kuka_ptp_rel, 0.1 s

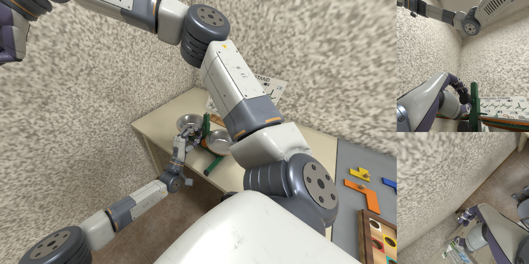R joints 118 24 -94 65 140 -59 118, 639 44 1373, 0 100 0, 39 0 -92, 32, tips 15 23 124, 24 71 125, 6 70 125, -10 40 66, -21 39 59. L joints 56 -14 -107 66 -99 -55 -171, 397 -366 1010, 3 -100 0, -44 -1 -90, 25, tips 16 -26 124, 24 -65 126, 6 -66 125, -10 -42 56, -22 -42 51. Torso joints 710. Base. Head -47 44. Camera 106 -60 1425, 49 -53 -69, -74 -68 0

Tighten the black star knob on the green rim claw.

R: GRIP(32.6)
L: GRIP(11.3)
L: SET_thumb({thumb_x 0.0, thumb_y 6.0, thumb_z 1.0})
L: SET_index({index_x 1.0, index_y -3.0, index_z 1.0})
L: SET_middle({middle_x 0.0, middle_y -2.0, middle_z 1.0})
